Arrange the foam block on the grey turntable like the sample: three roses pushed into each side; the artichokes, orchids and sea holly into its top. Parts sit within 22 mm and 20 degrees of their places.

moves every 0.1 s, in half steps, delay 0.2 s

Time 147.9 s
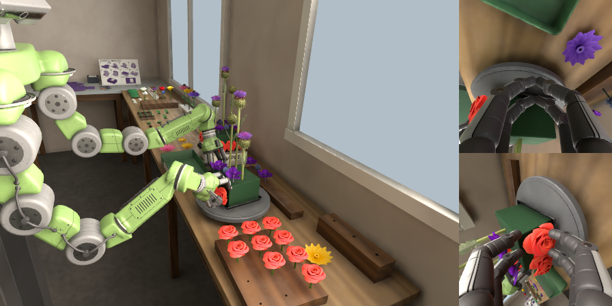C524 R497639480548558566447579470041t518470647i518527646m482526646r482470647e405642411 L494649539529591471571500571000t518507646i518494646m482494646r482507646e409611523

R493470453538516542500i500503501m500505501 L506522481
R498472450542520548500i500503500m500505501 L503520490
R500474448545520552500 L499518498
R496474446546520553500 L497516500
R496478444546520553500 L488512494500494500500t500494497i500508496m500509496r500491496
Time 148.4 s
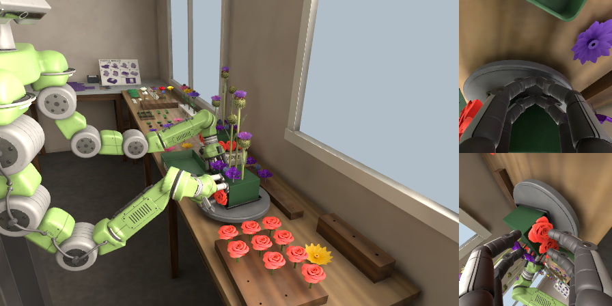C524 R494632468540550577420561502043t518470647i518529647m482529646r482470647e405641405 L496654535529591471571500571000t518507646i518494646m482494646r482507646e409613521

R498482442546520553500 L479512488501488502500t500484491i500523487m500523487r500477487
R495488439547520555500 L471512481501480502500t500474484i500534476m500535476r500465476
R495494435546520553500 L465510476498476501500t501474484i500535475m500536475r500464474
R494502430544518554500 L462510471498472501500
R492508424544518554500 L461510467498472501500t501474484
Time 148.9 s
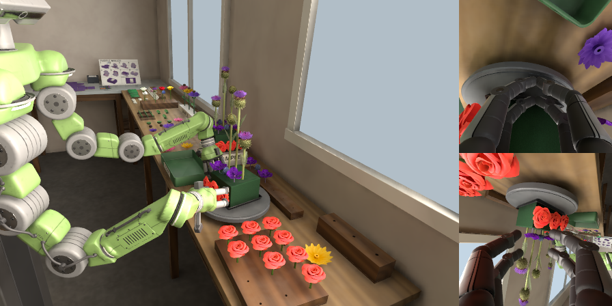C524 R493627452535532588406507534044t518470647i518530647m482530647r482470647e401641400 L493655532532591475563499578000t518505645i518496645m482496645r482505645e403618517

R491522415546516556500 L466510463498470501500
R490538408546514556500 L470510462498470501500i500535475r500464474
R494554400544514557500 L473510460497470502500i500536475m500535475r500463474
R498562398539514558500 L477510458497472502500
R506558409533518560500 L480510455498472501500
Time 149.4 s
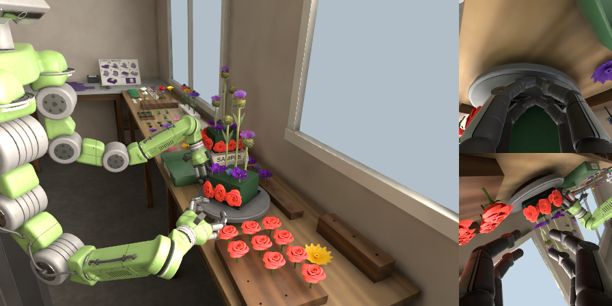C524 R491633429537512592425445537044t518470647i518530647m482530647r482470647e396643395 L485655524538591485539499592000t518505645i518496645m482496645r482505645e391624508

R518548425529522563500 L483510456498470501500
R530532449520524565500 L487510455498470501500
R541520468514526564500 L492510454498470501500
R544508483507526557500 L495510452497470500500
R541500495502522548500 L498510452497470500500
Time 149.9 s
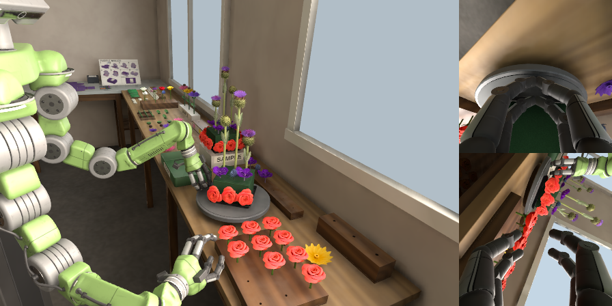C524 R496645409549511587476406526044t518470647i518530647m482530647r482470647e398642391 L480655513540591496513499599000t519505645i518496645m482496645r482505645e385626502

R533496501500516537500 L503510453497472500500
R525494504500512527500 L506510454497472500500
R514496502499508516500 L508510457499472498500
R506498501499504506500 L510510463500474500500
L510510470500480500500
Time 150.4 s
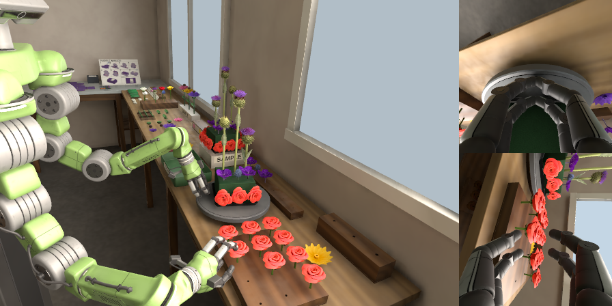C524 R505645407555528579515404524044t518470647i518530647m482530647r482470647e402639391 L481655501540591506487500599000t519505645i518496645m482496645r482505645e384626496

L509510479499486498500
L505510489499492498500
L500508497
L496496501
L492480499
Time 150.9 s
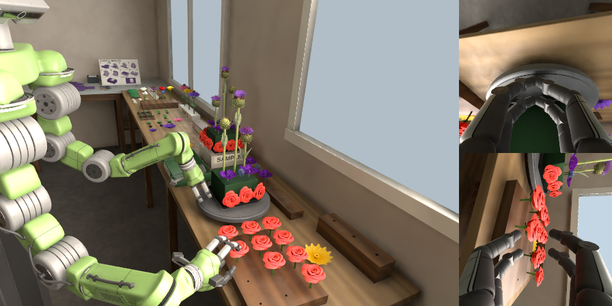C524 R505645407555529578517404524044t518470647i518530647m482530647r482470647e402639391 L483655495539591512473499596000t519505645i518496645m482496645r482505645e387625494

L483466493t500476486i500534477m500534478r500465477
L473464490t500475485i500535476m500534477r500465476
L477474492t500474484i500536474m500536475r500463474
L485484496
hold
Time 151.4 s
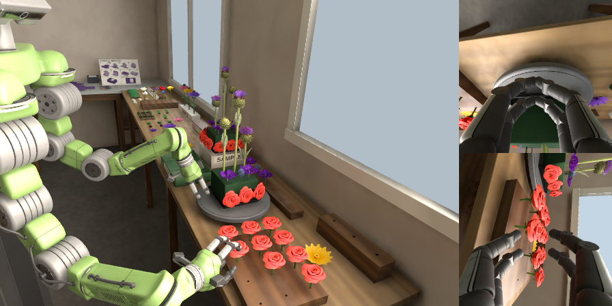C524 R505645407555529578517404524044t518470647i518530647m482530647r482470647e402640391 L479648493540591511473500596000t519505645i518495645m482496645r482505646e384623494

R500500503 L498498501
Lt500477485i500534477m500533477r500466476
Lt500483490i500525485m500525485r500474484
Lt500490495i500516492m500516492r500484491
Lt500497498i500506497m500505497r500494497
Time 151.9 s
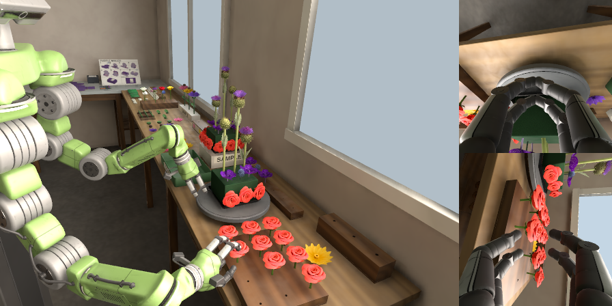C524 R506646407555529578517404524044t518470647i518530647m482530647r482470647e402640391 L478648493539591511473500596000t519505645i518495645m482496645r482505646e384623494

R497498502 Lt500500499i500501499m500501498r500498498
L495500504m500501499
R497498502 Lt500499499m500502499
R497498502 L497498502
Lr500497499
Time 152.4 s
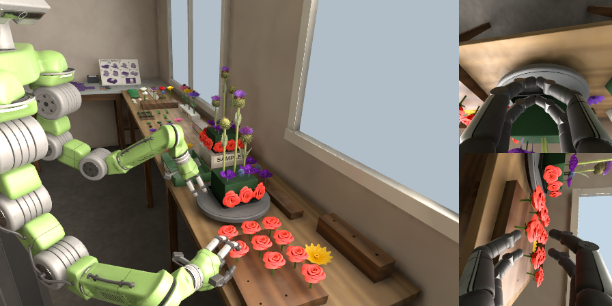C524 R505646408555529578517404524044t518470647i518530647m482530647r482470647e402640391 L478648493539591511473500596000t519507645i518494646m482493645r482507646e383623494

Lt500505500i500496501m500495501r500505501
R500502507t500506500i500495500m500495500r500505500 Lt500501500i500498501m500499501r500501501
R508506521 Lt500501501i500499501
R515510534t500506500i500495500m500495500r500505500 Lt500500501i500501501
R521514542t500506500i500495500m500495500r500505500 Lt500499500i500502500m500502500r500498500
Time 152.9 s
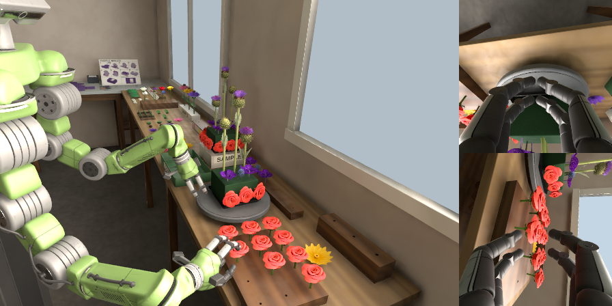C524 R506646410555529578517404524037t518474647i518527647m482527647r482473647e402640392 L478647493539591511473500596001t519509646i518492646m482491646r482508646e384623494

R521514542t500506500i500495500m500495500r500505500 Lt500498500i500502500m500502500r500498500
R519512536498500501500t500506500i500495500m500495500r500505500 Lt500497500i500502500m500502500r500498500
R514508527t500506500i500495500m500495500r500505500 Lm500502500r500498500
R509504516500500500500t500506500i500495500m500495500r500505500 Lt500501500i500501499m500501499r500500499
R504502509t500506500i500495500m500495500r500505500 Lt500491496i500515493m500515493r500486493
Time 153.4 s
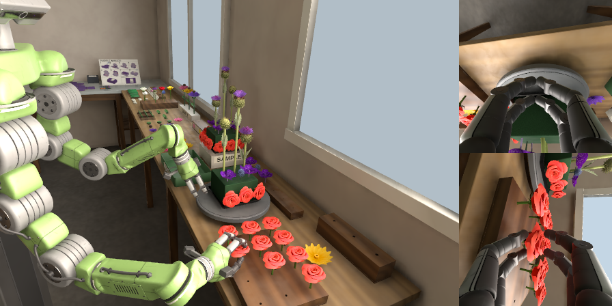C524 R512650419555530578517405524021t518483647i518520647m482520647r482480647e404640393 L478648493539591511473500596000t519508646i518493647m482493647r482507647e384623494

Rt500501500i500495500m500499500r500505500 Lt500481489i500529482m500528482r500472482
Ri500499500r500505500 Lt500477486i500533478m500533478r500467478
Rm500501500r500505500 Lt500485491i500523486m500523486r500476486
Rt500506498i500495498m500495498r500504498 Lt500492496i500513493m500513493r500487493
R498498501t500509497i500489496m500489496r500508496 Lt500500499i500503498m500503498r500497498
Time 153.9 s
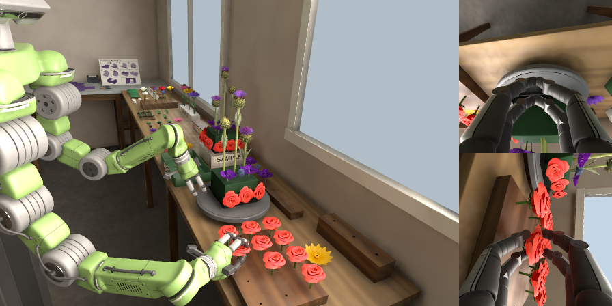C524 R513650420555529578517404524017t519485647i518518647m482519647r482485647e405640394 L478647493539591511473500596000t519506645i518496646m482495645r482505645e384623494

Ri500488496m500488496r500508496 Lt500501499i500501499m500501499r500499499
R498488501 L495496511498504501500
R496468501m500490497 L490492527494514502500
R495450504499498498500m500491497r500508497 L484488549489526505500e499500526
R496440508495492496500 L478484572487538507500e507496534
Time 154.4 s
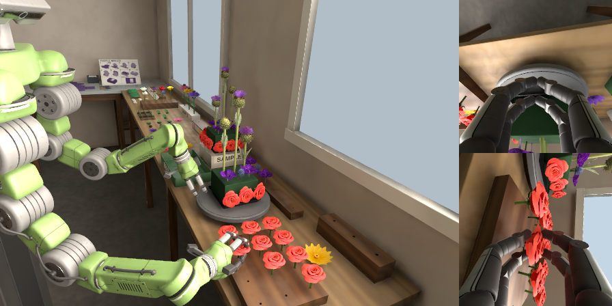C524 R513648420555529578517404524013t519487647i518516646m482516646r482486646e405640394 L477647495539592508477501597000t519509645i518495646m482493646r482507645e383623495

R493438517489480488500e531484495 L480482591490548510500
R490444530480466480500e546482492 L486484607495556514500t500498500i500502499
R485450541472454476500t499508497r500508497e557476493 L506488614501562509500
R481448546466448470500t499509496i500489496m500491497r500509496 L535496616508566497500r500497499
R478450548465444466500t499510496i500487495m500489496r500511496 L550504607508564487500i500503499
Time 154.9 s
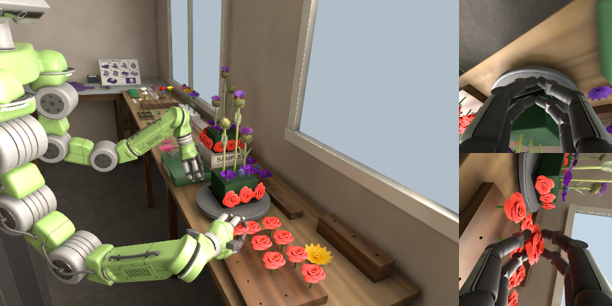C524 R510633426540535585497408539012t519487647i518516646m482515646r482487646e414635392 L474643520529595486523508597000t519509645i518495646m482493646r482507645e390618508

R473452552465444466500 L557504595500556480500
R469458552464444464500r500510496 L552502578496546478500m500503499
R463464551465446461500r500509496 L542500561495536479500t500498499
R459470552466446460500 L527500540495524484500
R454480553465448459500 L512500516499512491500
